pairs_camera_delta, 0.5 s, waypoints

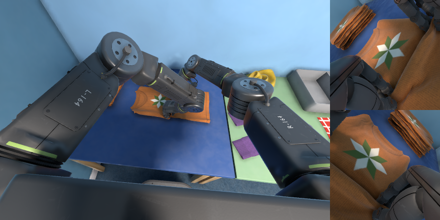R 41 -98 740, 0 54 84, -100 -6 4, 3, tips 13 28 105, 18 43 106, 4 43 106, -11 40 103, -23 40 92. L 28 14 668, 0 54 84, 88 40 -25, 1, tips 12 -29 105, 18 -43 106, 2 -42 105, -11 -39 102, -23 -40 92. Base. Head 4 57. Camera 1366, 0 -54 -84

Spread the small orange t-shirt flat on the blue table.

R: position x=+0 y=-7 z=-8 rotation rx=-0.1 ry=+0.1 rz=+0.0 grip=-3 thumb thumb_x=+6 thumb_y=+39 thumb_z=-23 index index_x=-3 index_y=-24 index_z=-13 middle middle_x=+1 middle_y=-14 middle_z=-7 ring ring_x=+0 ring_y=-1 ring_z=-1 little little_x=+0 little_y=+0 little_z=+0 | L: position x=-1 y=-6 z=-9 rotation rx=+0.0 ry=+0.0 rz=+0.1 grip=-1 thumb thumb_x=+6 thumb_y=-41 thumb_z=-23 index index_x=-4 index_y=+24 index_z=-13 middle middle_x=+3 middle_y=+13 middle_z=-6 ring ring_x=+0 ring_y=+1 ring_z=-1 little little_x=+0 little_y=+0 little_z=+0 | base forward=+0 left=+0 turn_left=+0.0
